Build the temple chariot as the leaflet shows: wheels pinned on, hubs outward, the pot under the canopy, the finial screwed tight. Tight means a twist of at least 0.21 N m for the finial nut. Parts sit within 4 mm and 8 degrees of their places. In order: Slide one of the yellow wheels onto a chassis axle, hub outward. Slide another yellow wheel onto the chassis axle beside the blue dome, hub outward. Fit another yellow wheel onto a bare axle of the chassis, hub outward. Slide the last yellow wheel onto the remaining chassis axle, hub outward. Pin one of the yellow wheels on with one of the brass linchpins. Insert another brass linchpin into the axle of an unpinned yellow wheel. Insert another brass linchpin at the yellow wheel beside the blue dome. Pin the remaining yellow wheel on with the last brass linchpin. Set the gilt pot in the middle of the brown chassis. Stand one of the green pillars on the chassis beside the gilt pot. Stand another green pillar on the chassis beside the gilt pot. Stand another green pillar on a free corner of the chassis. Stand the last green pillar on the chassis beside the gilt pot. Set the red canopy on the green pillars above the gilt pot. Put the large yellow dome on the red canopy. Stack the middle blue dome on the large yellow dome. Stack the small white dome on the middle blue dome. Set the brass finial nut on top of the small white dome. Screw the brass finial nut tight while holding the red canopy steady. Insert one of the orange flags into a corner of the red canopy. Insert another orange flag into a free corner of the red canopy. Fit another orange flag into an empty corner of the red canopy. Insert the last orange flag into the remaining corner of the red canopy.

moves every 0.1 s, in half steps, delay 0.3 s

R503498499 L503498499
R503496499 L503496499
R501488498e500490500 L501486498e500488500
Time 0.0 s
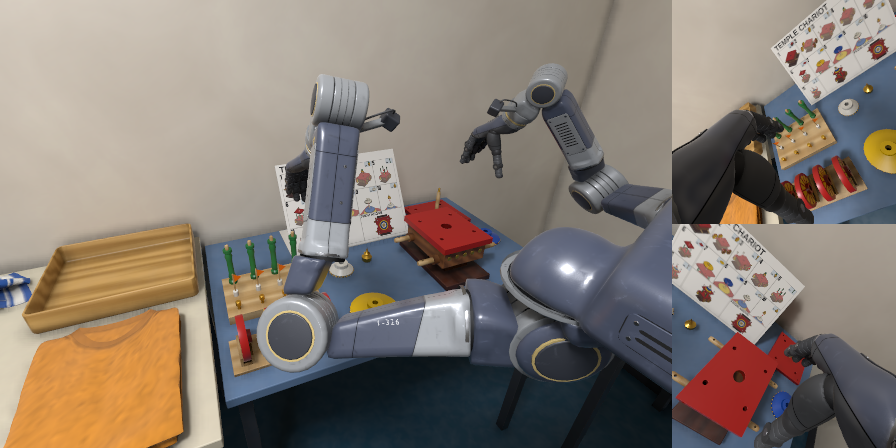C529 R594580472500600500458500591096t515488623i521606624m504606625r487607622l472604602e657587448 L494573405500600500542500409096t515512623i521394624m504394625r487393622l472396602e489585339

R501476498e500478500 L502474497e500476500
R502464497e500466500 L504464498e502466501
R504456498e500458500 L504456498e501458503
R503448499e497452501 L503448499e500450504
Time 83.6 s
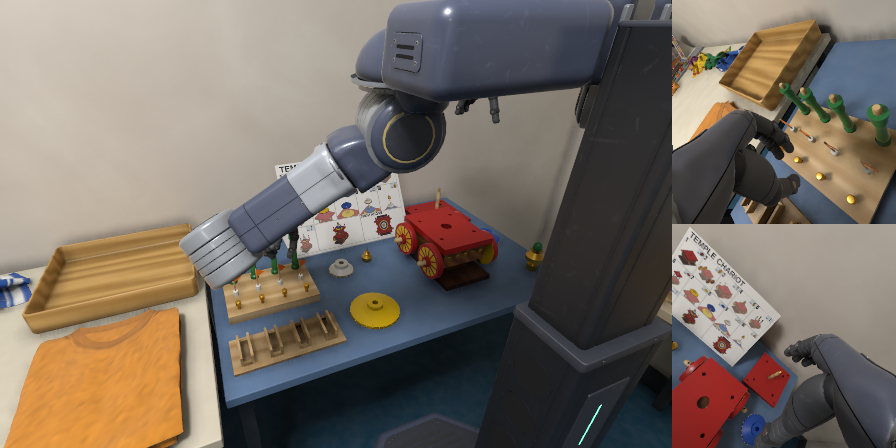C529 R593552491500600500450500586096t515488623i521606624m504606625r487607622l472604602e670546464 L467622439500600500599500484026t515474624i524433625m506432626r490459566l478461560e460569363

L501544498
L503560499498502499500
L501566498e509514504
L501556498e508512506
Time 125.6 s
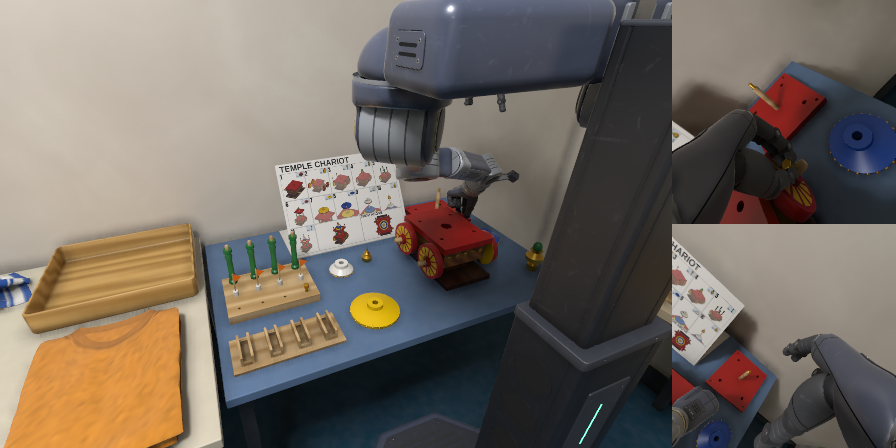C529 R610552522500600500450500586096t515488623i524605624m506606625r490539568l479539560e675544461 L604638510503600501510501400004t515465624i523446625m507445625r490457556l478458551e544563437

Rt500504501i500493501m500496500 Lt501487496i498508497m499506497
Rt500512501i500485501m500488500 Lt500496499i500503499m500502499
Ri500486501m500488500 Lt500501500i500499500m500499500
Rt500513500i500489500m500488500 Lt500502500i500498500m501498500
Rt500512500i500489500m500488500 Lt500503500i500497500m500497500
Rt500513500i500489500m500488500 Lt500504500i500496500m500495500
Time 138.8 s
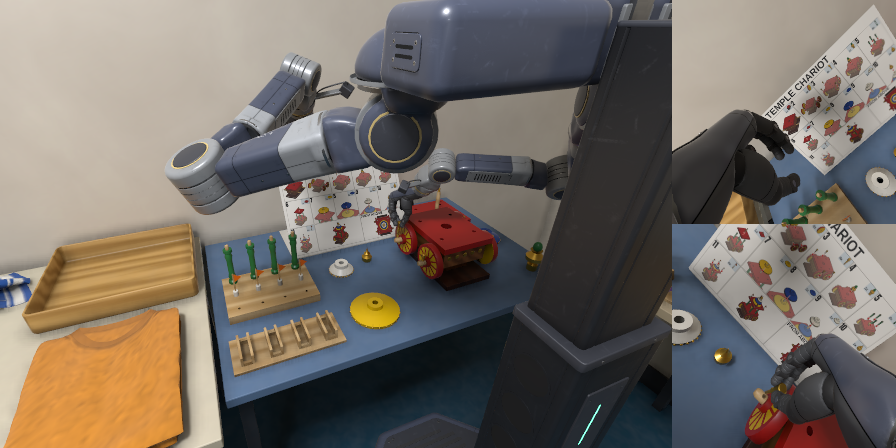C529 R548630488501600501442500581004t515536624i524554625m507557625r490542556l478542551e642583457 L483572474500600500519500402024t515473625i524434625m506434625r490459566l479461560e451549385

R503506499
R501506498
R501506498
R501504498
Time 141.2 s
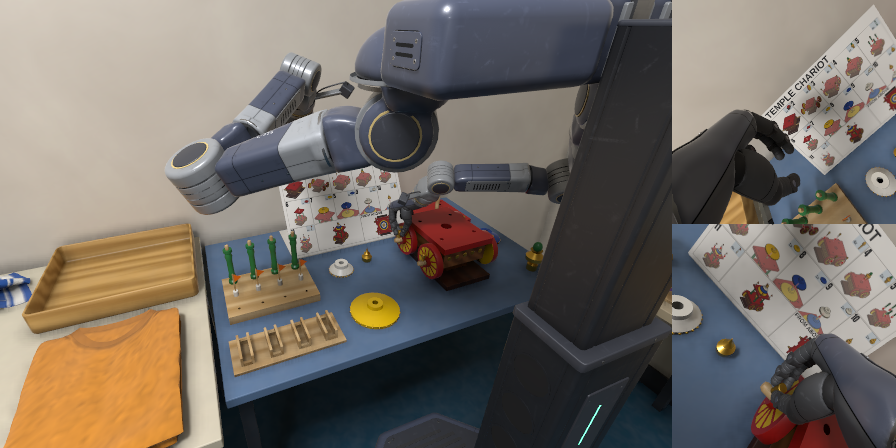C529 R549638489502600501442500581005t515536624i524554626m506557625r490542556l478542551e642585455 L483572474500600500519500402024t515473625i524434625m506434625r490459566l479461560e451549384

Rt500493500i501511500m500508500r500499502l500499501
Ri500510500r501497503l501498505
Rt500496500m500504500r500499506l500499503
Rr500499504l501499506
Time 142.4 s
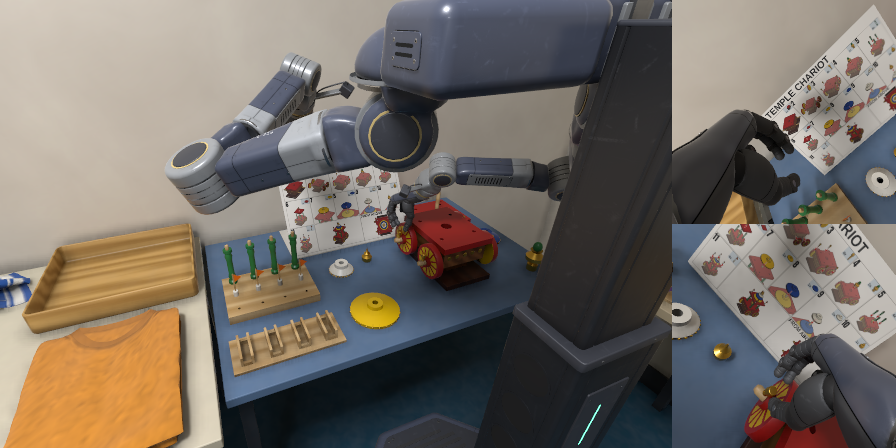C529 R549630489501600502441499581025t515527624i524567625m507566625r490540564l479539559e643584456 L483572474500600500519500402024t515473625i524434625m506434625r490459566l479461560e451549384

R569482487500464500500
R569488487500466500500
R567490486500466500500e578434487
R566490488497464501500e571424490
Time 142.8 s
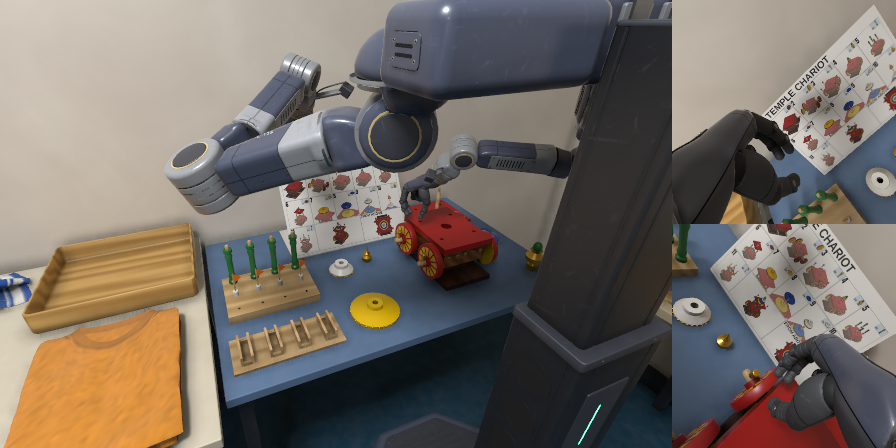C529 R560621487501600502426500567025t515527624i524567625m507566625r490540566l479539559e655577457 L483572474500600500519500402024t515473625i524434625m506434625r490459566l479461560e451549384

R566492488497464501500e563420489
R566496488498464499500e554420489
R568498489498464499500e545424486
R568500489498466499500e539436479
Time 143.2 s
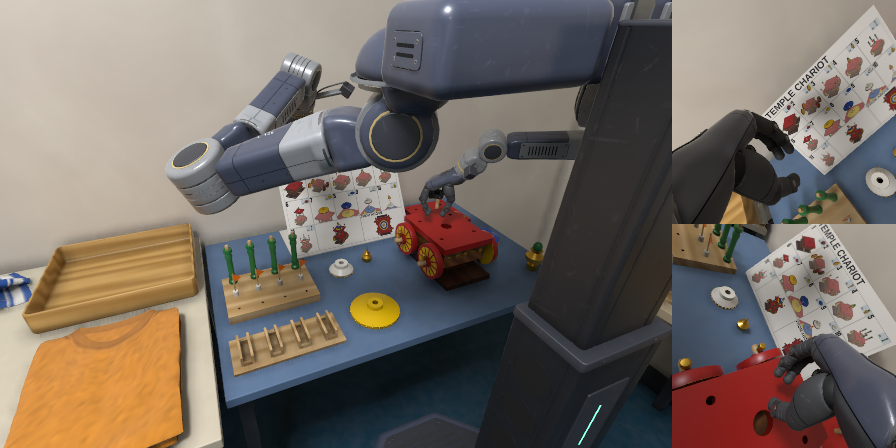C529 R575619484501600502411500545025t515527624i524567625m507566625r490540566l479539559e672563453 L483572474500600500519500402024t515473625i524434625m506434625r490459566l479461560e451549384

R568500489500466500500
R566500488500464500500
R564502487498464499500
R564502487497464501500
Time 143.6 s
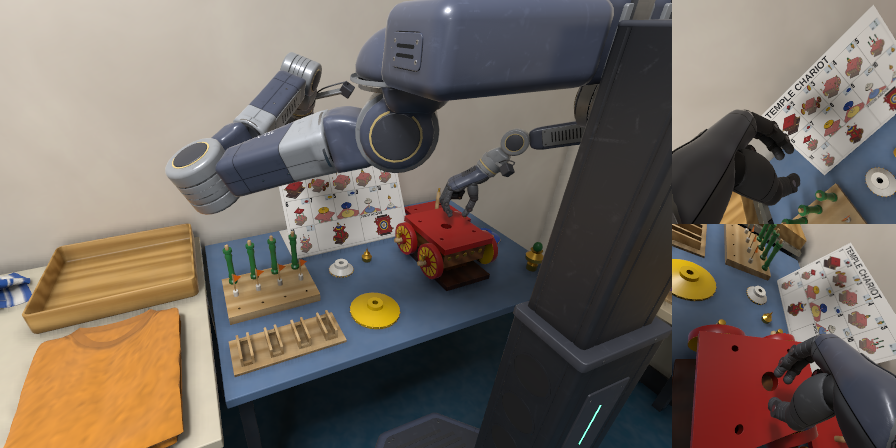C529 R590619482501600502402500521025t515527624i524567625m507566625r490540566l479539559e683547449 L483572474500600500519500402024t515473625i524434625m506434625r490459566l479461560e451549385

R564502487499464502500
R564506487500464500500
R566510488500464500500e505498485
R566512488498464499500
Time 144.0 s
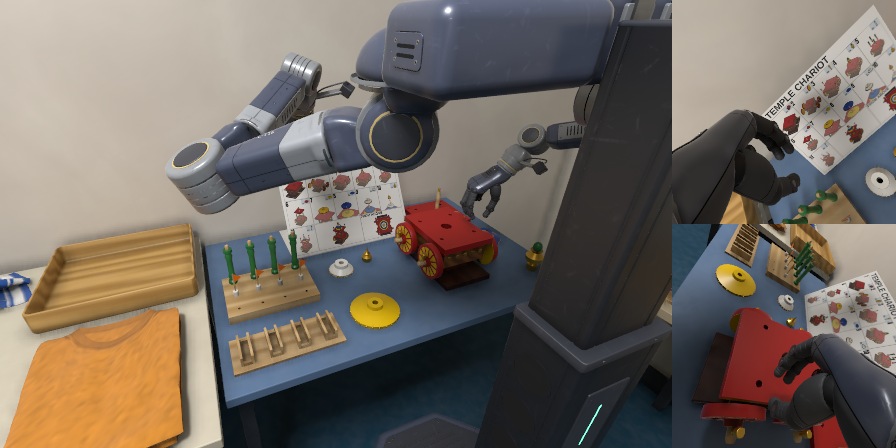C529 R604619480500600501400500494025t515527624i524567625m507566625r490540566l479539559e688546439 L483572474500600500519500402024t515473625i524434625m506434625r490459566l479461560e451549385

R566514488499464497500
R566516488501464498500
R566516488500464500500
R564516487498464499500e501490507
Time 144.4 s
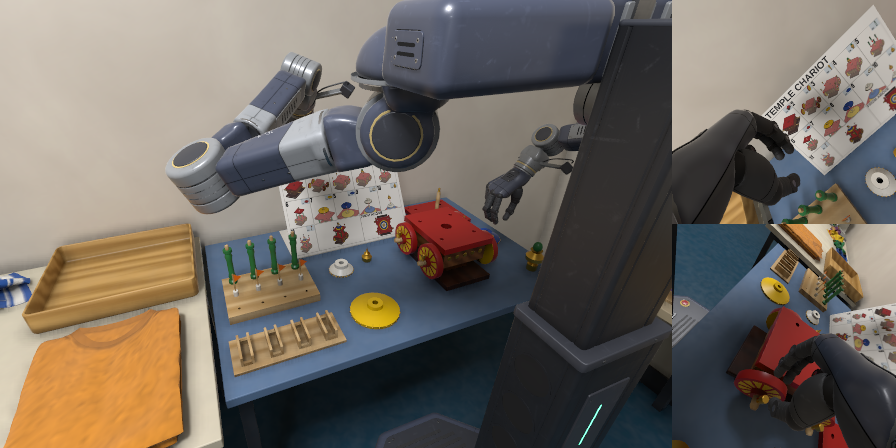C529 R619622477499600501406499467025t515527624i524567625m507566625r490540566l479539559e690546434 L483572474500600500519500402024t515473625i524434625m506434625r490459566l479461560e451549385

R564516487499464497500
R563516489501466498500
R562516488500468500500
R553512488498472499500
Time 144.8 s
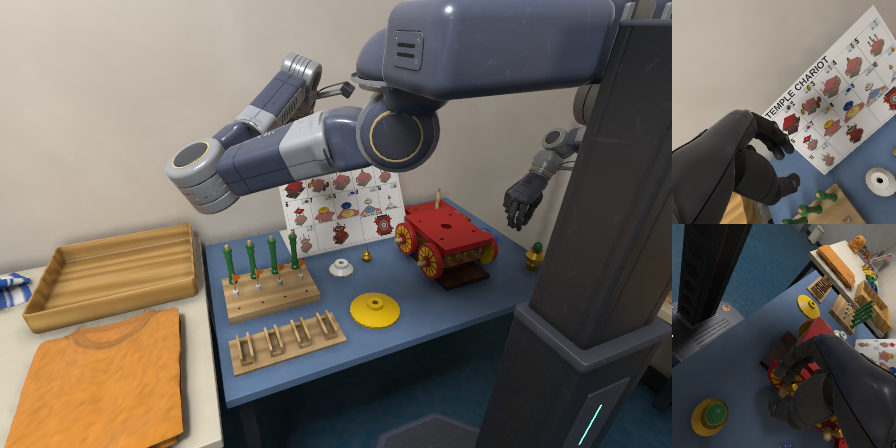C529 R633625474499600500418499443025t515527624i524567625m507566625r490540566l479539559e690546433 L483572474500600500519500402024t515473625i524434625m506434625r490459566l479461560e451549384

R539508492499478497500
R524506496501486498500
hold
hold
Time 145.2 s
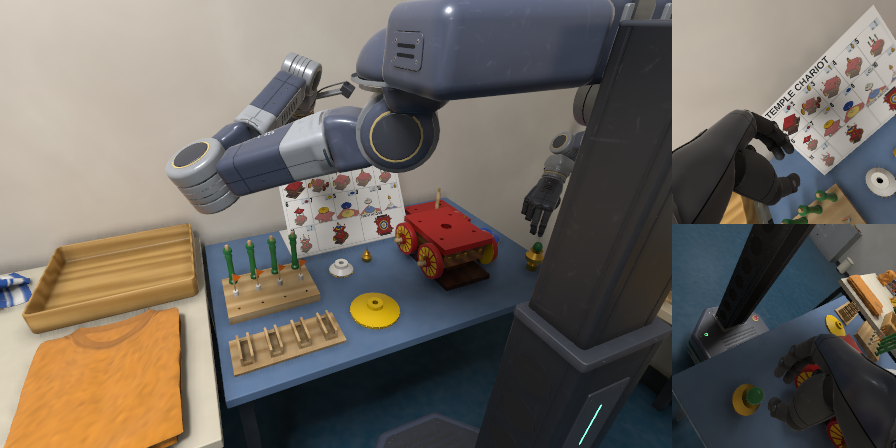C529 R645628472499600500432499427025t515527624i524567625m507566625r490540566l479539559e691545433 L483572474500600500519500402024t515473625i524434625m506434625r490459566l479461560e451549385

R499498497
hold
R499508497t500493500i500507500m500507500e497496510
R498528499e493508514
R498540499e490524511
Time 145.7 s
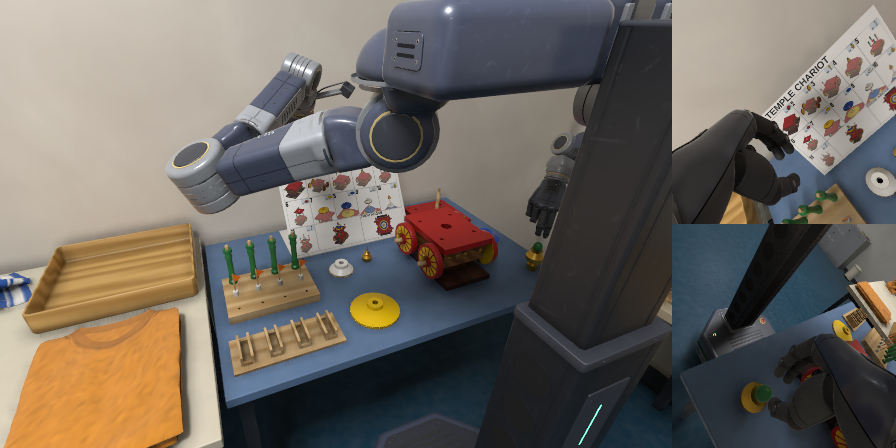C529 R648629472500600500436500423025t515527624i524567625m507566625r490540566l479539559e690545434 L483572474500600500519500402024t515473625i524434625m506434625r490459566l479461560e451549385

R499542497
R501536498
R501530498
R499520497
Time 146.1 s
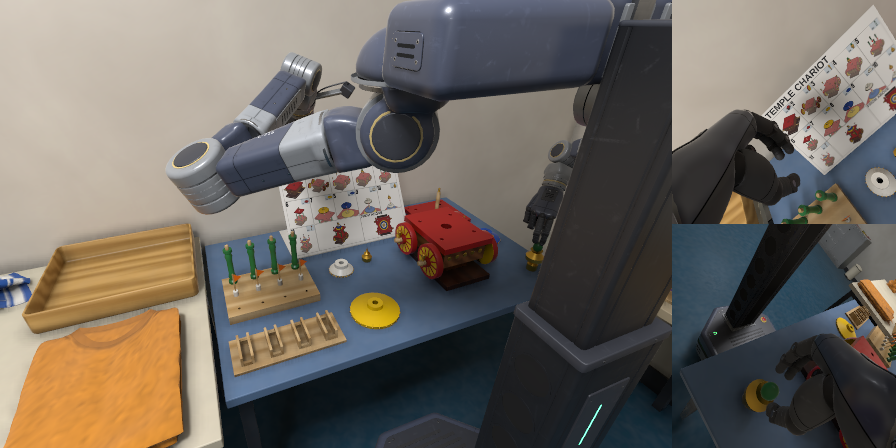C529 R647635472500600500436500423038t515521624i524573625m507573625r490540566l479539559e689547435 L483572474500600500519500402024t515473625i524434625m506434625r490459566l479461560e451549385

hold
hold
hold
Rt500505500i500495500m500495500
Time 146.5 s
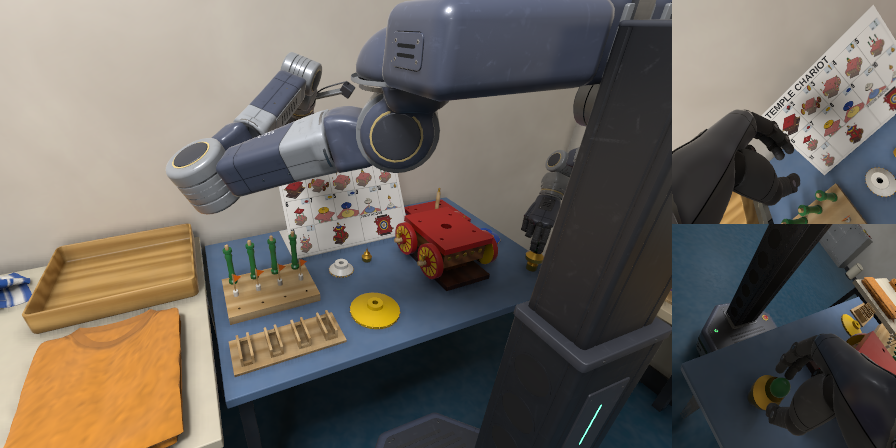C529 R647641472500600500436500423038t515520624i524574625m507573625r490540566l479539559e688551436 L483572474500600500519500402024t515473625i524434625m506434625r490459566l479461560e451549385

hold
Ri500495500m500495500
Rt500504500i500495500m500495500
Ri500495500m500495500
Rt500503500i500495500m500494500
Rt500503500i500495500m500494500
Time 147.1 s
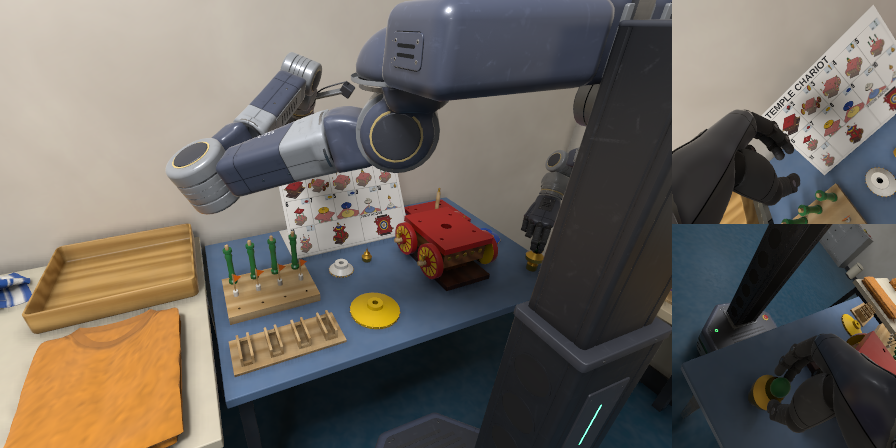C529 R647641472500600500436500423029t515525624i524569625m507568625r490540566l479539559e688551436 L483572474500600500519500402024t515473625i524434625m506434625r490459566l479461560e451549385

Rt500504500i500495500m500497500
Rt500499500i500495500m500500499
Rt500504499i499498499m500496498
Rt501513497i499495498m499492497r500501498l500500499
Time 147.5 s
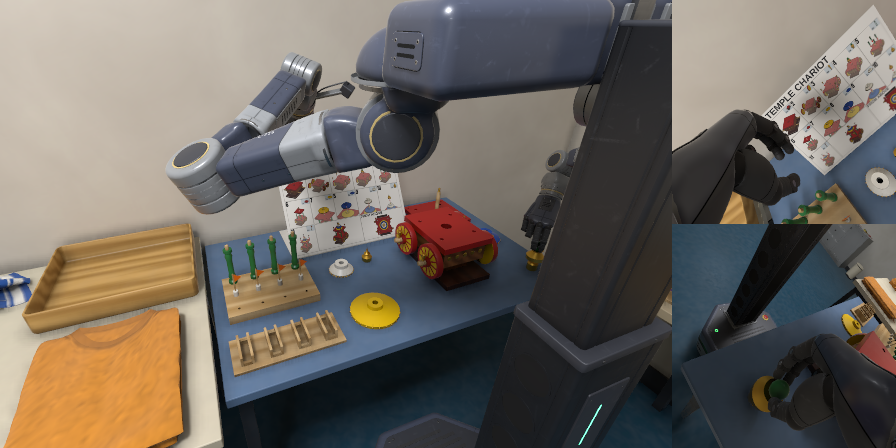C529 R647641472500600500436500423021t515527624i524563625m507563626r490540566l479539559e688551436 L483572474500600500519500402024t515473625i524434625m506434625r490459566l479461560e451549385

Rt502519495i498494498m499491497r500500497l501500497
Ri499494498
Ri499493498m500491497r500500497
R498486499t501516495r500500497l501500498
